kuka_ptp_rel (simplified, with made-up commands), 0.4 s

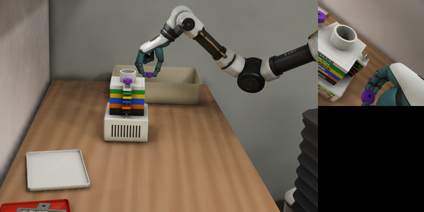R joints 44 41 91 35 -94 8, 560 -484 180, 0 0 -100, 98 -18 0, 20, tips 16 30 124, 23 65 125, 6 65 125, -10 41 57, -22 41 51. Torso joints 297. Base. Camera 948 1263 623, -23 -93 -30, -97 22 5

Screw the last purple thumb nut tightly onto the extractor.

PTP_REL {A1 16.09, A2 -6.05, A3 -14.11, A4 0.80, A5 -4.45, A6 -18.96}
GRIP(5.4)
SET_ring({ring_x 0.4, ring_y 1.7, ring_z -0.8})
SET_little({little_x -0.6, little_y 1.6, little_z -0.3})
